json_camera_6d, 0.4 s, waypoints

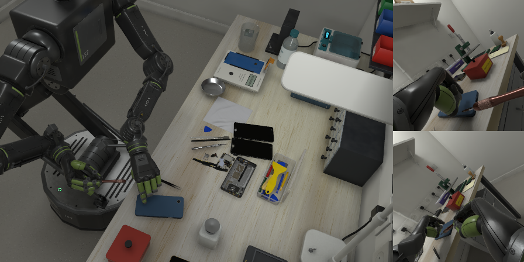R -300 148 1113, 98 22 1, -17 77 -62, 0, tips 19 46 121, 21 60 127, 4 53 124, -9 40 66, -22 39 59. L -157 207 1098, 12 96 27, -34 -21 92, 0, tips 22 -44 80, 17 -48 124, 6 -43 74, -10 -40 66, -22 -39 60. Camera 1783, 9 -64 -77
{"right": {"position": [-0.300, 0.148, 1.113], "rotation": [0.141, -0.600, -0.788, -0.167, 0.770, -0.616], "gripper": 0.000, "thumb": [0.019, 0.046, 0.121], "index": [0.021, 0.060, 0.127], "middle": [0.004, 0.053, 0.124], "ring": [-0.009, 0.040, 0.066], "little": [-0.022, 0.039, 0.059]}, "left": {"position": [-0.157, 0.207, 1.098], "rotation": [-0.932, 0.204, -0.299, -0.340, -0.214, 0.916], "gripper": 0.000, "thumb": [0.022, -0.044, 0.080], "index": [0.017, -0.048, 0.124], "middle": [0.006, -0.043, 0.074], "ring": [-0.010, -0.040, 0.066], "little": [-0.022, -0.039, 0.060]}}

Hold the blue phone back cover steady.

{"right": {"position": [-0.317, 0.171, 1.105], "rotation": [0.141, -0.344, -0.928, -0.248, 0.895, -0.370], "gripper": 0.000, "thumb": [0.017, 0.060, 0.114], "index": [0.020, 0.047, 0.122], "middle": [0.005, 0.045, 0.120], "ring": [-0.010, 0.040, 0.066], "little": [-0.021, 0.039, 0.059]}, "left": {"position": [-0.158, 0.210, 1.101], "rotation": [-0.932, 0.203, -0.299, -0.340, -0.214, 0.916], "gripper": 0.000, "thumb": [0.022, -0.044, 0.080], "index": [0.017, -0.048, 0.125], "middle": [0.006, -0.044, 0.074], "ring": [-0.010, -0.040, 0.067], "little": [-0.022, -0.039, 0.060]}}
